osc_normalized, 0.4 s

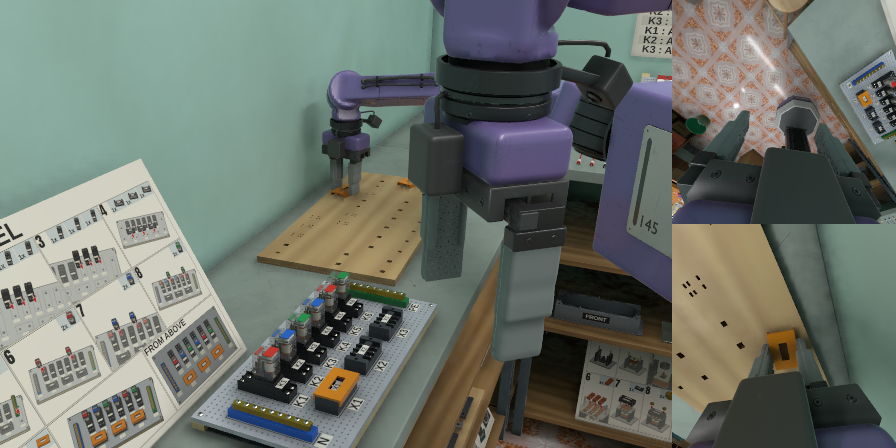R 310 -771 27, 0 0 -100, 61 -79 0, 34. L 542 249 330, 0 0 -100, 0 -100 0, 94. Camera 743 604 549, -26 -88 -39, -96 29 1

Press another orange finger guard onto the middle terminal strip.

[0.019, 0.063, 0.316, 0.000, 0.000, 0.000, 1.00, 0.000, 0.000, 0.000, 0.000, 0.000, 0.000, -1.00]
